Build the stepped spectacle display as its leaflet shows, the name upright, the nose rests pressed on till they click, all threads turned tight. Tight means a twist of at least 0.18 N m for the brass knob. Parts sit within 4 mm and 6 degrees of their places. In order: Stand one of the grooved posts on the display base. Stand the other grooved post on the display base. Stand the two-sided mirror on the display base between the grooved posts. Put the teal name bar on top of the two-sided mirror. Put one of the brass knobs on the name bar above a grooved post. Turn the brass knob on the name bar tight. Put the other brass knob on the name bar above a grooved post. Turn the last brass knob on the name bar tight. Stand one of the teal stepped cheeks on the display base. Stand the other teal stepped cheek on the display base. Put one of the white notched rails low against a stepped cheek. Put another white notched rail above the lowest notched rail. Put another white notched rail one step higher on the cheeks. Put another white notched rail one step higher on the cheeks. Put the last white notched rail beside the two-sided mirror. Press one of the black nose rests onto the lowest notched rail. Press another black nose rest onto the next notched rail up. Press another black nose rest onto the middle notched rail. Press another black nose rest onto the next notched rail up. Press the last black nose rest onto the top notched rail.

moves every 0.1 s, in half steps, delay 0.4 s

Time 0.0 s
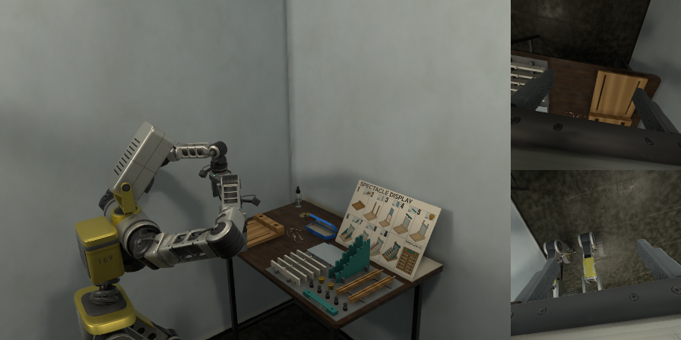C520 R472691594500600500552500415110e472648523 L455686680500600500448500585110e390642709

hold
R500496500 L500496500
R500486500e500486500 L500486500e500486500
R500474500e500472500 L500474500e500472500
R500462500e500462500 L500462500e500462500
R500452500e500458502 L500452500e500458498
R500452500e500458502 L500452500e500458498
R500460500e500460500 L500458500e500460500
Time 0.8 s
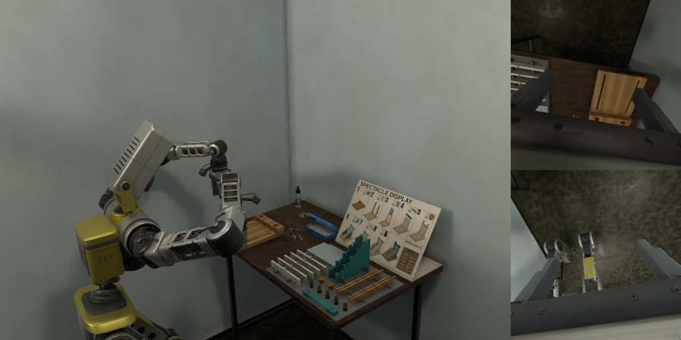C520 R472687594500600500552500415110e472645523 L455683680500600500448500586110e390639709

R500458500e500458500 L500458500e500460500
R500458500e500458500 L500460500e500460500
R500460500e500460500 L500460500e500460500
R500462500e500462500 L500460500e500460500
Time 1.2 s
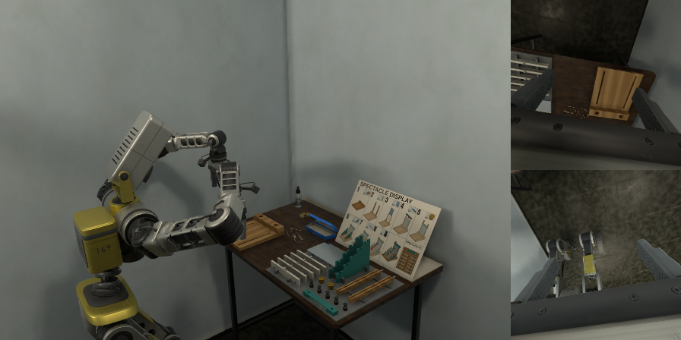C520 R472677594500600500552500415110e472635523 L455673680500600500448500586110e390630709

R500462500e500462500 L500462500e500460500
R500462500e500462500 L500464500e500462500
R500464500e500462500 L500464500e500462500
R500462500e500462500 L500462500e500462500
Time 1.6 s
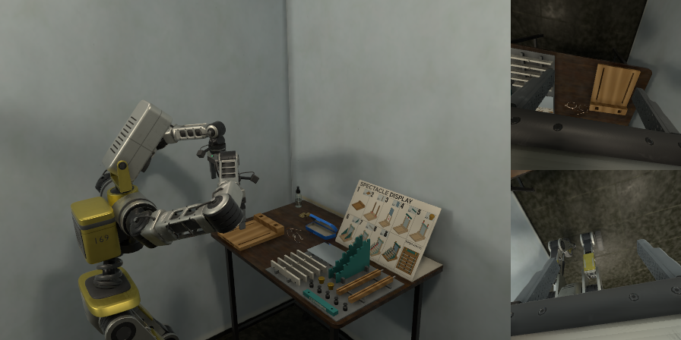C520 R472668595500600500552500415110e472626523 L455664680500600500448500585110e390621709

R500462500e500462500 L500462500e500462500
R500468500e500464498 L500466500e500464502
R500478500e502468498 L500478500e500468504
R500490500 L500490500
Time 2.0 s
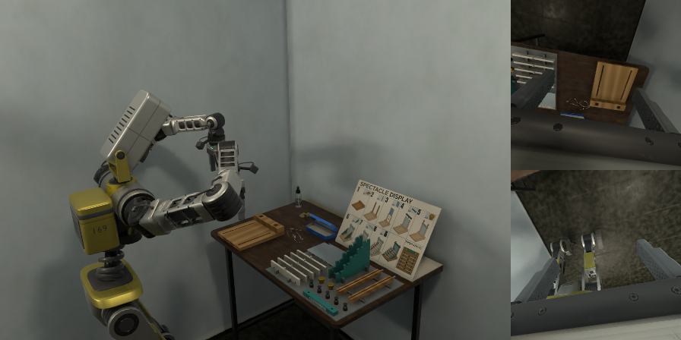C520 R472660594500600500552500415110e472618523 L455655680500600500448500586110e390612709

hold
hold
hold
hold
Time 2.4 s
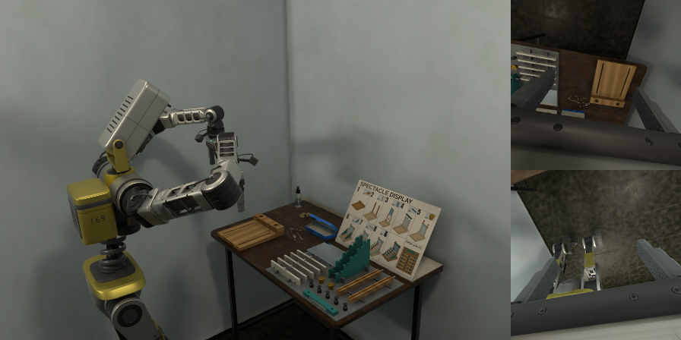C520 R472655594500600500552500415110e472611523 L455650680500600500448500585110e390606709

L500500500
R498500502502502502500
R492504504504506508500
R485508511509510514500
R477510519513518521500
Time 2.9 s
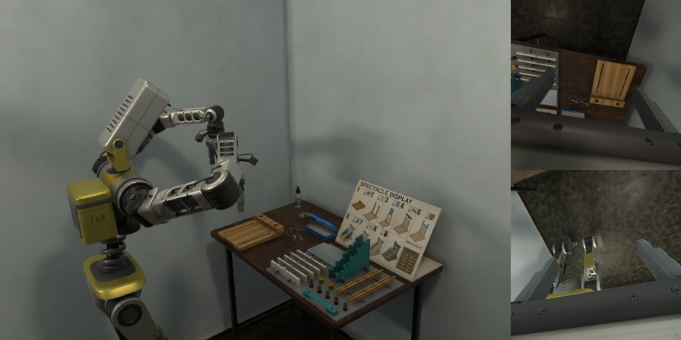C520 R472655594500600500552500415110e472612523 L455650680500600500448500585110e390606709

R469508526516526531500
R464506532520534541500
R460500538523542549500
R461490544523550557500
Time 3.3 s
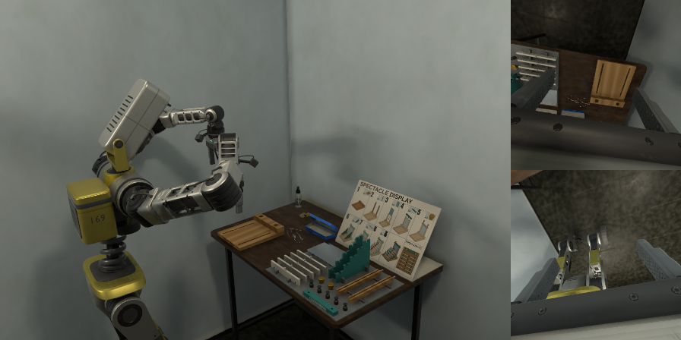C520 R469656597490599507544511411110e472614522 L455650680500600500448500586110e390606709

R467478550522558567500
R481464553520566575500
R501452554519574585500
R529444550516580595500
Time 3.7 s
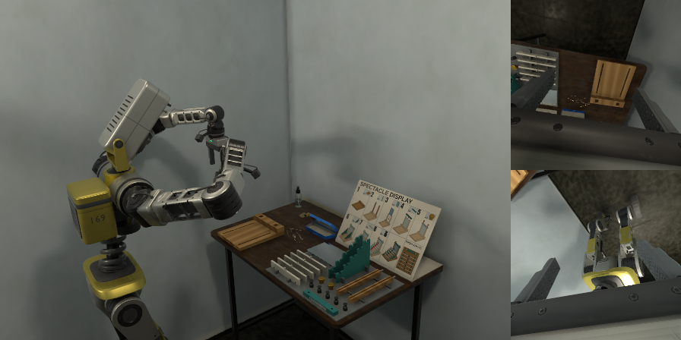C520 R460656606461587531506536407110e472620518 L455650680500600500448500586110e390606709

R563440542512584605500
R596446530509586614500
R631460510507588620500
R661484482507590626500
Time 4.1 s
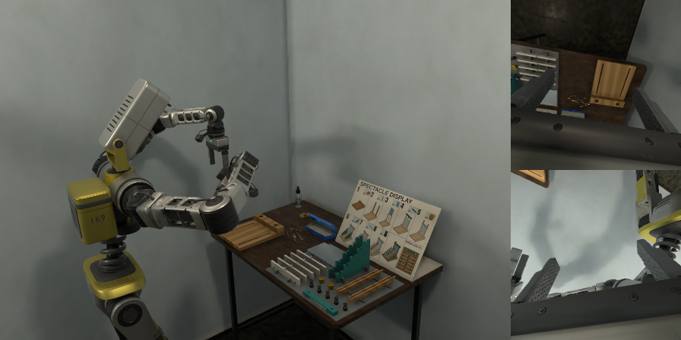C520 R461646617445548569435527429110e469628511 L455650680500600500448500586110e390606709

R681514449510592630500
R691550415514594633500
R683584379518596633500
R661616344520598629500
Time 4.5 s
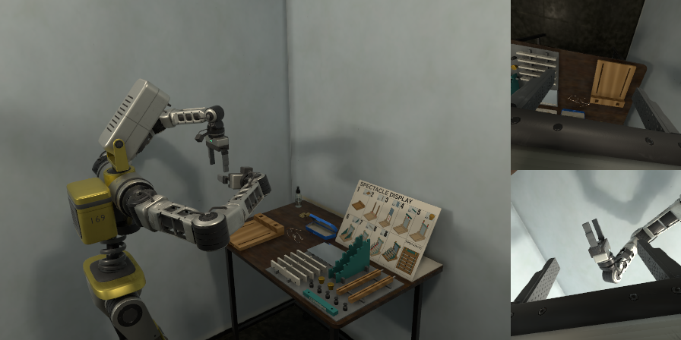C520 R489638619482505598414452487110e462635503 L455650680500600500448500586110e390606709

R627636316521600623500
R586644303525600615500
R544642303524596603500
R507632317521590589500
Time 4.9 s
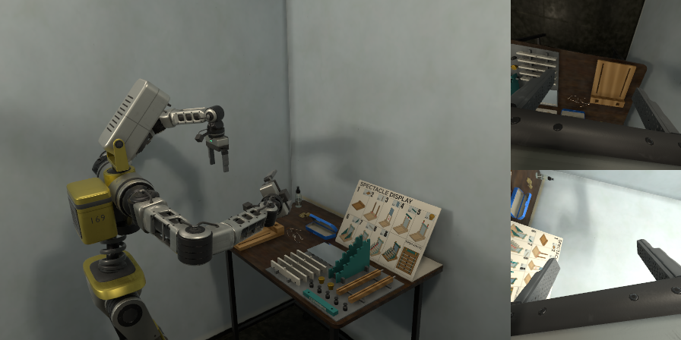C520 R524652598543505590487402512110e451638495 L455650680500600500448500586110e390606709

R476616337521584579500
R453600357518578571500
R439586377516572563500
R430572396515564557500
